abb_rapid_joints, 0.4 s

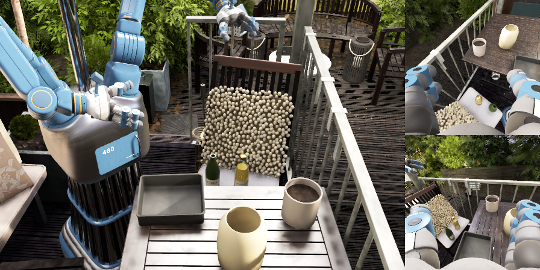R joints 14 12 6 120 76 59 -32, 460 -75 1196, 36 91 -18, 90 -39 -18, 115, tips 0 -72 116, 15 70 117, -15 70 117. L joints -24 -40 -63 115 8 41 11, 300 494 1185, 86 -20 -48, -24 -97 -4, 98, tips 0 61 116, 15 -60 118, -15 -60 118. Torso joints 191. Camera 1256 -507 1751, -61 52 -60, 65 76 0
T_ROB_R: MoveAbsJ [13.9,11.9,5.7,120.4,75.7,58.9,-32.1], vmax, fine, tool0;
T_ROB_R: g_MoveTo 114.6;
T_ROB_R: Set_thumb [0.0,-71.6,115.8];
T_ROB_R: Set_index [15.3,70.4,117.4];
T_ROB_R: Set_middle [-15.3,70.4,117.4];
T_ROB_L: MoveAbsJ [-23.8,-40.3,-62.9,114.8,8.2,41.0,11.4], vmax, fine, tool0;
T_ROB_L: g_MoveTo 98.3;
T_ROB_L: Set_thumb [0.0,61.0,116.3];
T_ROB_L: Set_index [15.2,-59.9,117.7];
T_ROB_L: Set_middle [-15.2,-59.9,117.7];
Set_torso [191.3];

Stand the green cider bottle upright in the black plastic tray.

T_ROB_L: MoveAbsJ [-12.8,-28.5,-55.1,123.1,7.9,24.7,19.8], vmax, fine, tool0;
T_ROB_L: g_MoveTo 90.8;
T_ROB_L: Set_thumb [0.0,60.5,116.1];
T_ROB_L: Set_index [15.2,-58.3,117.4];
T_ROB_L: Set_middle [-15.2,-58.3,117.4];
